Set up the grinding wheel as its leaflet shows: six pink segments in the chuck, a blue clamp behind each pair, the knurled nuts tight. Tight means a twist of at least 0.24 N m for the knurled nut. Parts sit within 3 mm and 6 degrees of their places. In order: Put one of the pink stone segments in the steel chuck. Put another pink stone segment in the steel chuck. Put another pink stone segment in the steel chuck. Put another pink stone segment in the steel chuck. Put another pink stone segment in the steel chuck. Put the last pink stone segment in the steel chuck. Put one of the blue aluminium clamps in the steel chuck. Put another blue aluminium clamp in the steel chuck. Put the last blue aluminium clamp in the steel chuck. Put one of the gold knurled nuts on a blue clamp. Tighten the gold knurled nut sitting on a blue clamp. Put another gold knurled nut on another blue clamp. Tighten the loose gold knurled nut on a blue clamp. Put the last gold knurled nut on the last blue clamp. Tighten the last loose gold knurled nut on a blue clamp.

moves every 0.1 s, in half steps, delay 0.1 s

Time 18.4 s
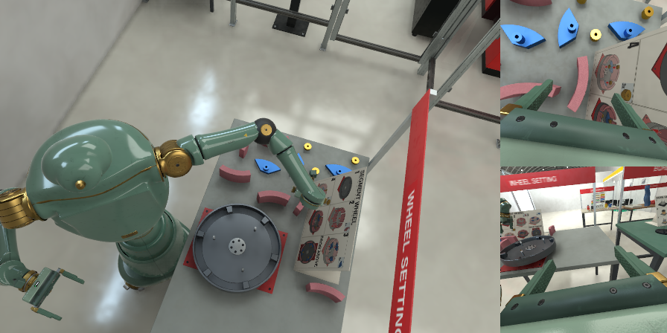C563 R374809277592515464466486407110e292810361 L580831384514590540594500466110e527752410

R500528500e489526494 L500528500e499520497
Re488512496 L500512500e499506497
hold
R499500502
hold
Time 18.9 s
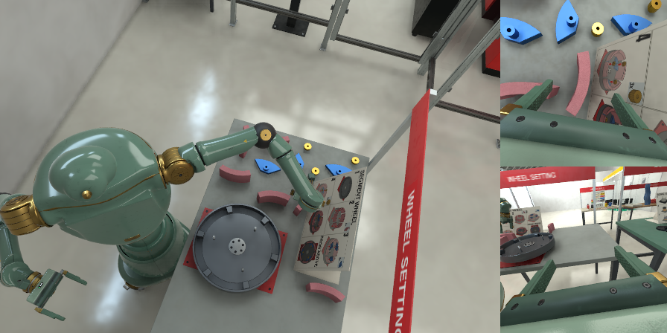C563 R373814277592514464466486407110e289815360 L580836384514590540594500466110e527756408

hold
L500502500500500500460
L499500502500500500460
L499500502500500500460
L500500500500500500463
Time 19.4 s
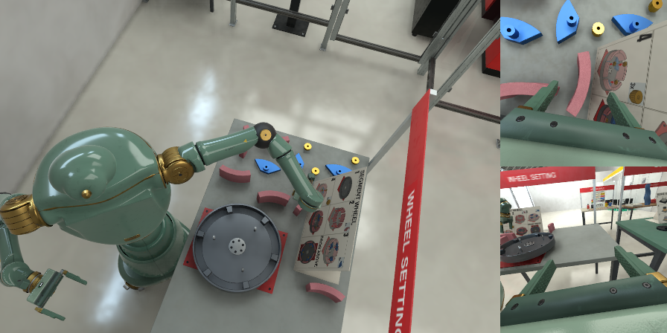C563 R373815277592514464466486407110e289815360 L580837384514591540594500466077e527756408

hold
hold
hold
hold
L502520508
L505540516498498499500
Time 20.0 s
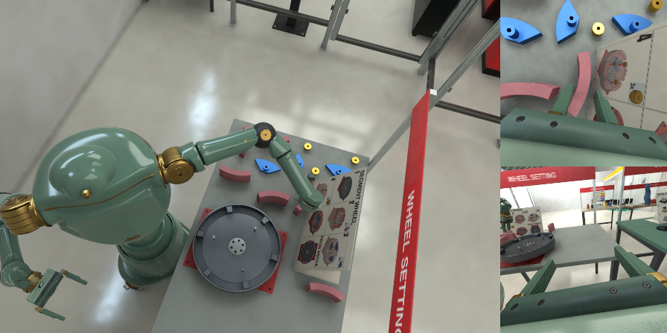C563 R373815277592514464466486407110e289815360 L580837384514591540594500466040e527756408

L506548519
L505548516
L506546514
L505538512
L502522505500500500500
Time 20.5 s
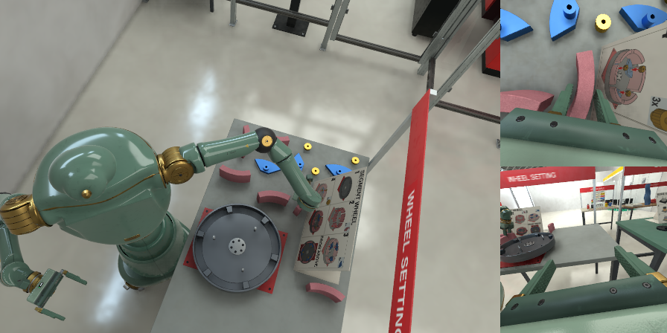C563 R373815277592514464466486407110e289815360 L582850389514591540594500467040e528761407

L499506502
hold
L500498500500500500460
hold
L500500500
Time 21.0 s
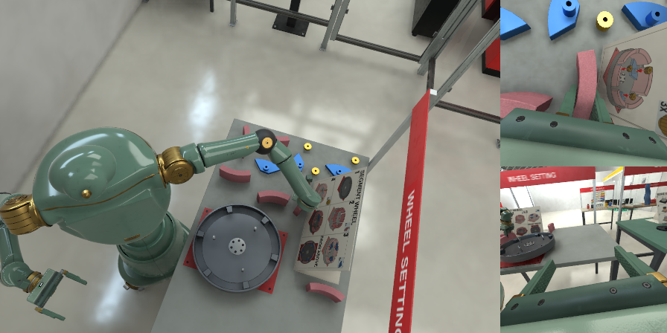C563 R373815277592514464466486407110e289815360 L582852389514591540594500467026e528763406

hold
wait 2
L499474497
L495448493500502500500
L485428476500504500500
L474422455500506500500
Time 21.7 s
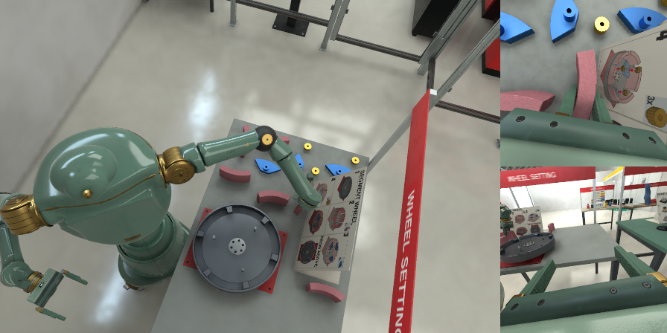C563 R374815277592515464466486407110e289815360 L581845388514591539594500466027e527759407

L464432435500510500500
L457452423500514500500
L455468415498514499500
L452476411497514501500
L450480415499514502500
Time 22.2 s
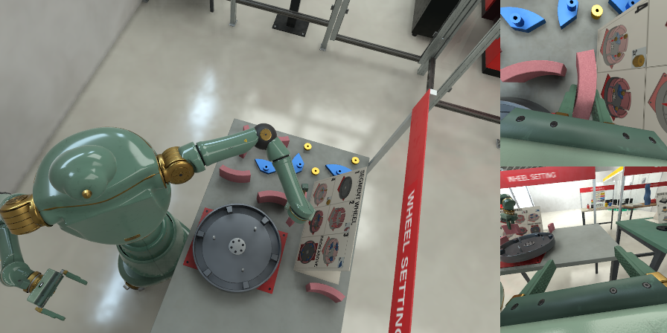C563 R374815277592514464466486407110e289815360 L571832368519591537590499456027e527756407

L451480413500514500500
L451480413500514500500
L451482413500514500500e509562450
L455484419498514499500e509534446
L458484425498512499500e510506444
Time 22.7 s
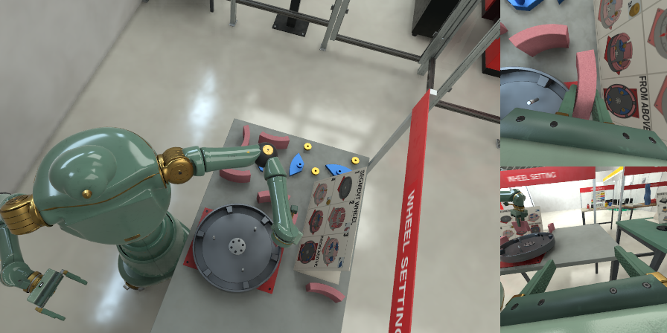C563 R374815277592515464466486407110e289815360 L557828344523591534583500444027e530772398

L457484427499512502500e509494441
L457478420500514500500e507490431
L453480414500514500500e504488425
L453484414500514500500e500484423
L455492419500514500500e497484426
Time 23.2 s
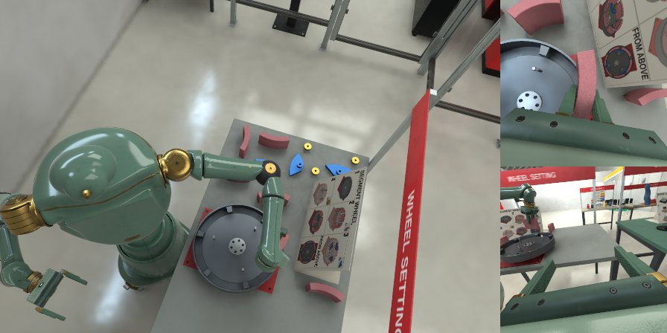C563 R374815277592514464466486407110e289815360 L545824322527591531575500434027e532771379

L457502427498512499500e493488433
L466516441498510499500e491494445
L479532464500506500500e491502461
L488532484500504500500e495508479
L495514497e498504495
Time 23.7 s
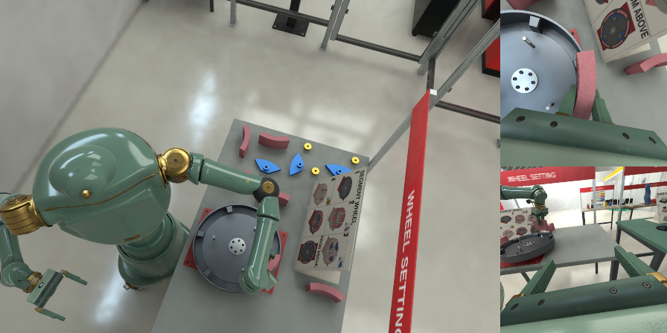C563 R373815277592514464466486407110e289815360 L537830307531591529569500427027e530769362

L497500501
hold
hold
L502512501502498501500
L502526501e498502495
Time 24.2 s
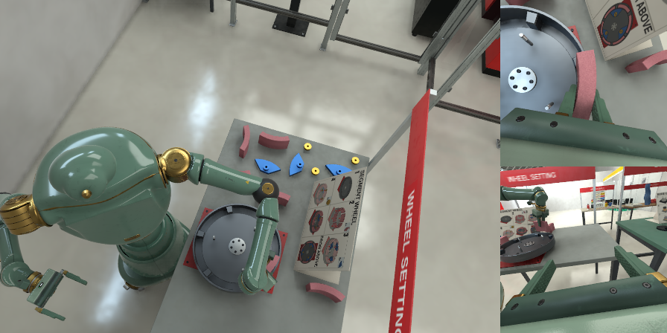C563 R374815277592514464466486407110e289815360 L537831306531591529568500427027e530770361

L500532500501498498500e498498490
L498530499e498500492
L497528501500500500500e497510496
L497526501e497510496
L499520502
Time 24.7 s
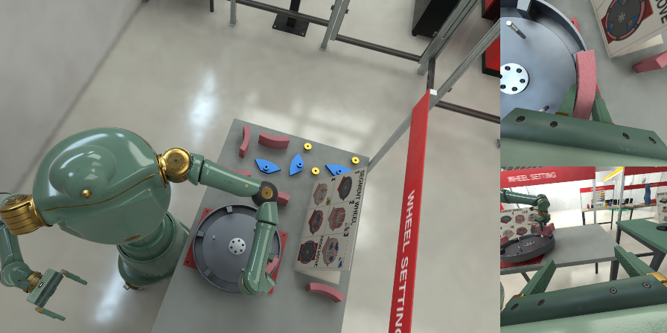C563 R374815277592514464466486407110e289815360 L537841306531590530569500428027e529772360

L500512500
L498504499
L497498501
hold
hold
L499500502500500500517
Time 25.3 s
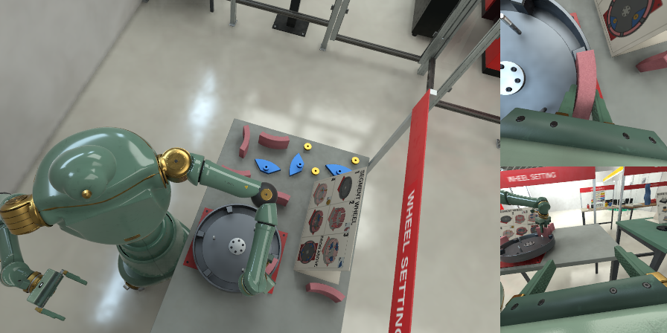C563 R374815277592514464466486407110e289815360 L537844306531591529569500428027e529774359

hold
hold
hold
hold
hold
L500472500
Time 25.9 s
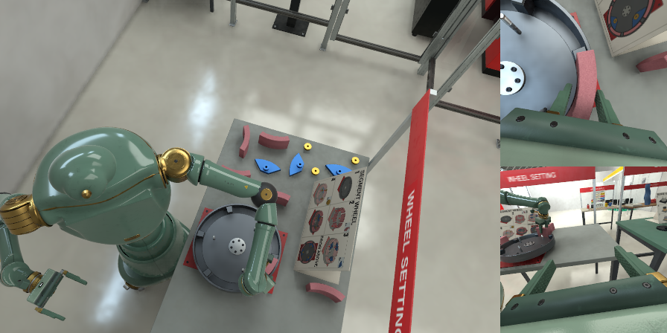C563 R373815277592514464466486407110e289815360 L537844307530591529569500428044e529774359

L505440498501504498500
L521418495500518496500
L537414490498534490496
L563444484501556480500e507456522
L586484476506574472500e506472523
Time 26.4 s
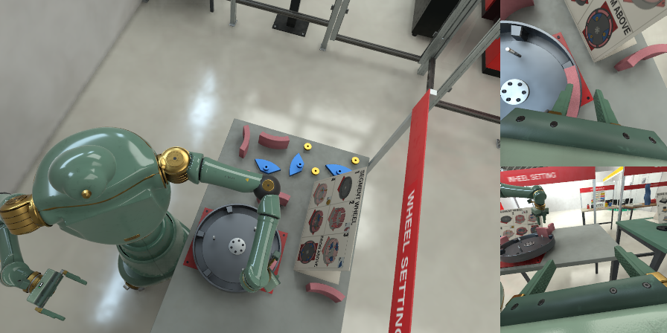C563 R373815277592514464466486407110e289815360 L543826305541589521554496416040e530765363

L599512471511574467500
L602526471513564468500
L604532472510546473500
L597534475506530480500
L579530479504516488500
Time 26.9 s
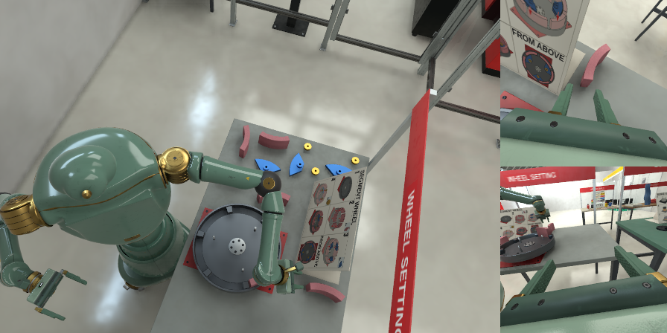C563 R373815277592514464466486407110e289815360 L571831297568573499499499400040e531765366

L558524485501506494500
L532514492
hold
hold
hold
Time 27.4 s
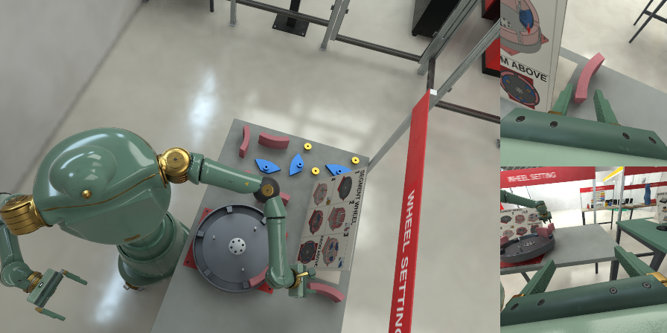C563 R373815277592514464466486407110e289815360 L581836295571570496494500400040e530769362

L500500500
L506512501
L518532500497502501500
L525546500
L528550499497500501500
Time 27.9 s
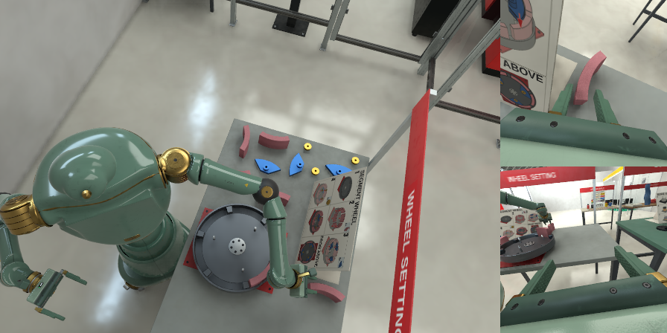C563 R373815277592514464466486407110e289815360 L584840295571571495493499400040e530771362

L524548497
L522544498
L516532500
hold
hold
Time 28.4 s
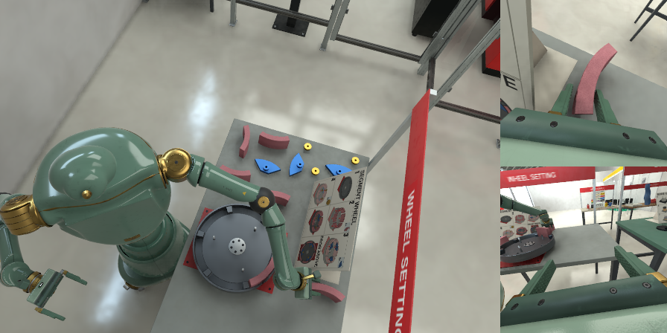C563 R373815277592514464466486407110e289815360 L590852294570571495494499400040e527779357

hold
L500500500500500500460
L500500500
hold
hold
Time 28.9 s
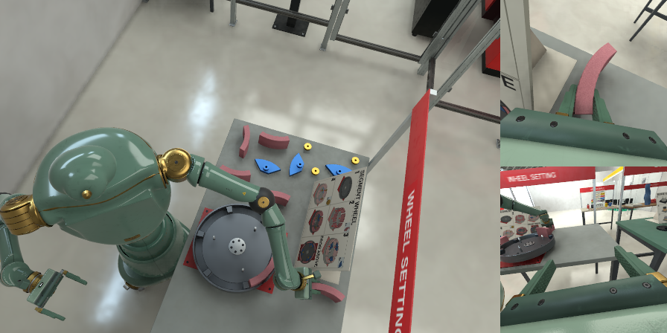C563 R373815277592514464466486407110e289815360 L590852294570571494493499400027e527779357

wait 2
L499476502
L499454502e510470512
L501440498
L498444499
L498464499
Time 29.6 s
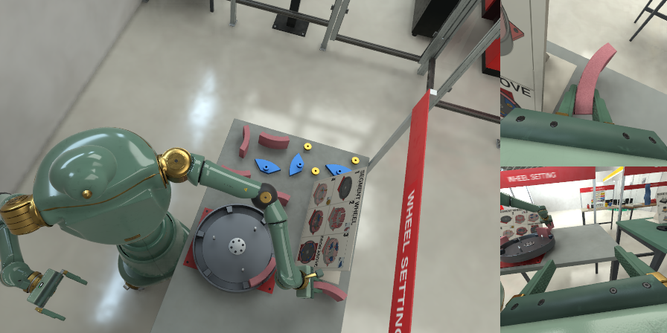C563 R374815277592514464466486407110e289815360 L590843294570572495494499400027e528774359

hold
L500494500
hold
hold
L499496502499500497500
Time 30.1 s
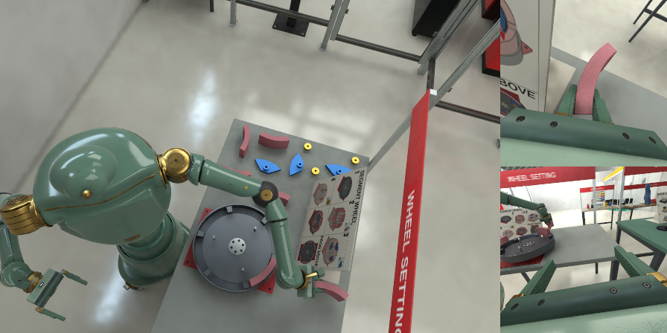C563 R374815277592514464466486407110e289815360 L590840294570572495494499400027e529772360

L497482501
L490456502499502497500
L471436503500510500500
L442430507503520504500
L419440516502528505500
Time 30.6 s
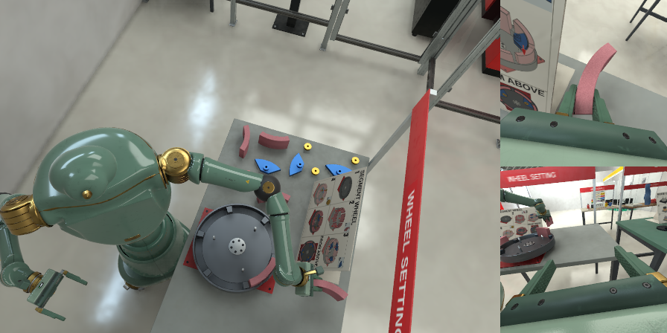C563 R374815277592514464466486407110e289815360 L585831295569572491488499401027e530768364

L408454528502534505500
L413464544503538506500
L424466561502540505500
L436466577501540503500
L448466588500540500500
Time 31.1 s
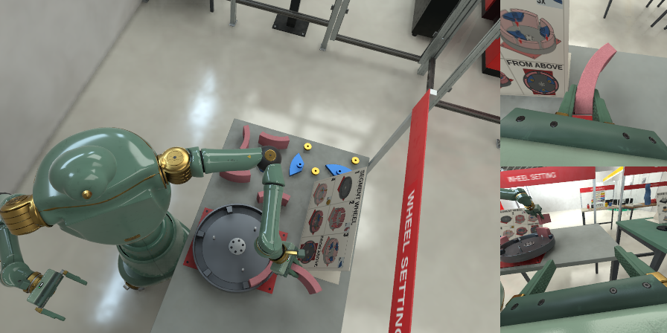C563 R374815277592514464466486407110e289815360 L562820306557577471455499411027e532764390

L455466592496540498500
L461466595496538495500e437520639
L464470597496536495500e419526629
L466476593494534494500e405522617
L469492588495532493500e403516600
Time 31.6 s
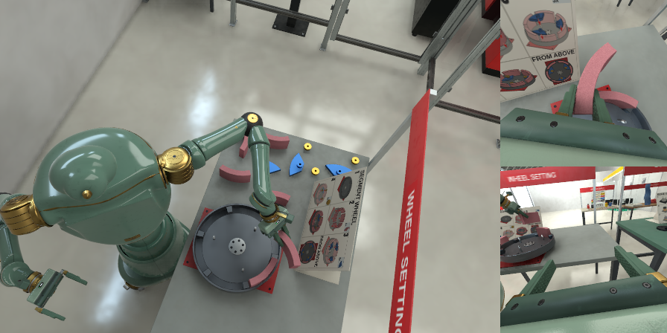C563 R374815277592514464466486407110e289815360 L551813332543575450426498433027e517768427

Re498500499 L470514581495528493500e406510582
L477536565495522493500e420508560
L486554543494514494500e448510533
L492562523496508498500e475518514
L496558512498504499500
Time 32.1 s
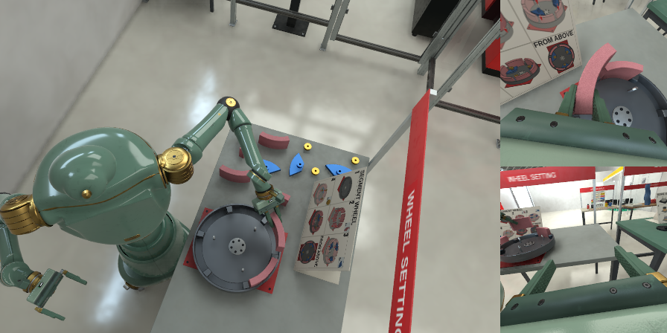C563 R373815277592514464466486407110e289815360 L545822349535571438413500450027e495771446

L497540505
L496514503
hold
hold
hold
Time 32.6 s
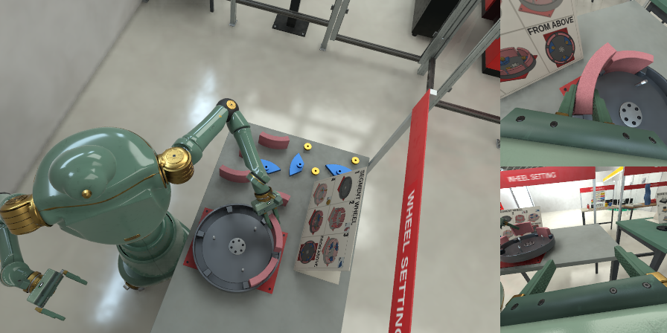C563 R374815277592514464466486407110e289815360 L545830350534571438413500452027e494774447

L500496500
L500498500
L499510497
L499524497
L499532497
L498532499
L497528501
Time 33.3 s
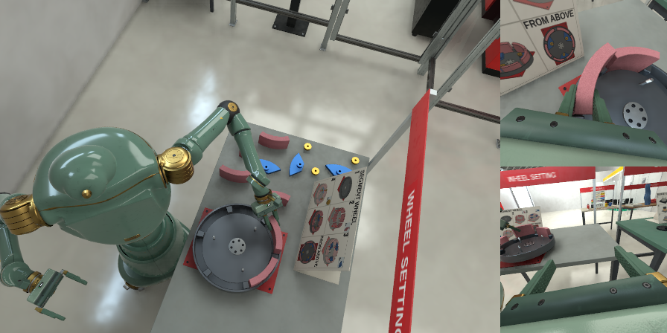C563 R374815277592514464466486407110e289815360 L545836349534571438413500451027e495777445

L501532503
L501522498
L499514502
L499504502498500499500
L500498500
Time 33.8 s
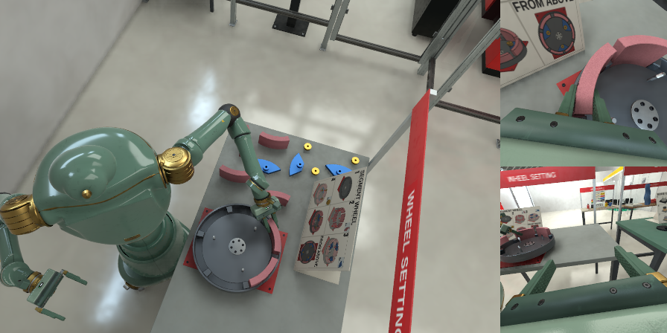C563 R374815277592514464466486407110e289815360 L545843349534571438412500452027e496780444

hold
hold
L500500500500500500517
hold
hold
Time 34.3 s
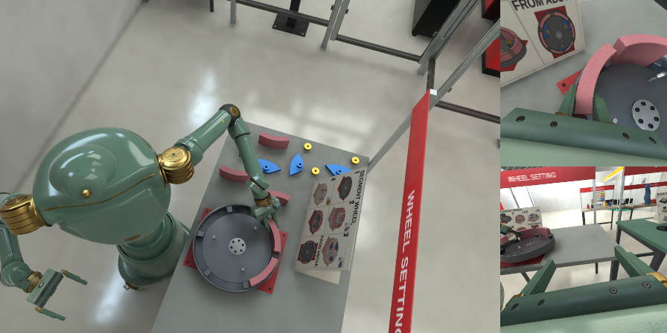C563 R373815277592514464466486407110e289815360 L545843349534571438412500452029e496779444

hold
hold
hold
R480500491 L498472499
R456500481 L496444498
R436500475 L486428488504498502500
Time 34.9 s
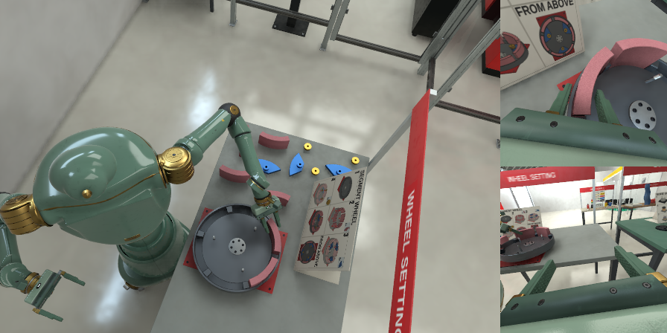C563 R370815275592515464466486407110e289814360 L545839349534571438412500452044e496778445

R427500470 L473420474506496506500
R425500467 L456438456509494509500e529494479
R428500468 L441464441510492510500
R437500473 L434488433513490509500
R452500479 L429506430515488510500
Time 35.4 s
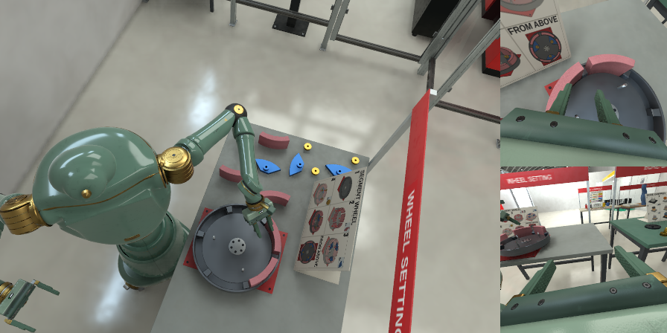C563 R351815267592514464466486407110e285811358 L533824338532577445415498447044e502774441

R474500489 L429516430516488513500
L430520431516490513500
L430522431514490512500
L429520433515488510500
L428520432515488510500
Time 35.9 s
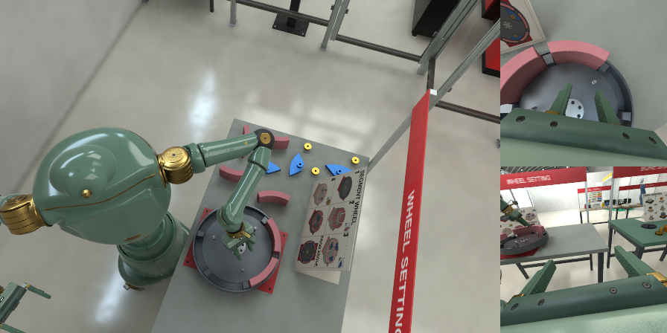C563 R346815265592514464466486407110e284811357 L514829319529587461422497437044e527766409

L429518433513490509500e517466337
L438516442513492509500
L451512456510492507500
R499498502 L470506475504496505500
L490500493502500501500
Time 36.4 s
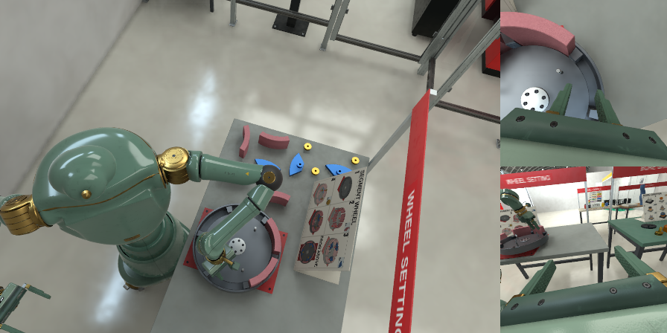C563 R346815265592514464466486407110e284811357 L498834303525593474429500430044e531759369

hold
hold
L500500500
hold
B499501501
B497504505
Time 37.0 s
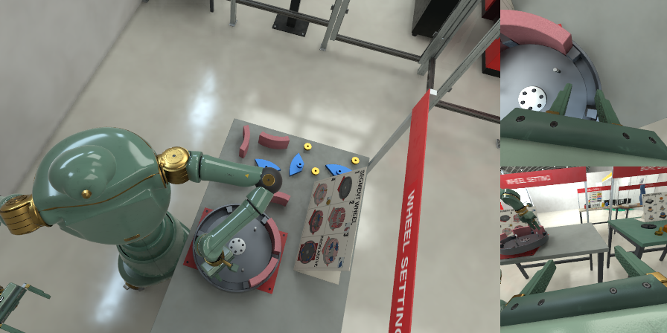C563 R346815265592514464466486407110e284811357 L497834303525593474428500430044e531759366

B495509511
B492514517
B488519522
B486523527
B483527532
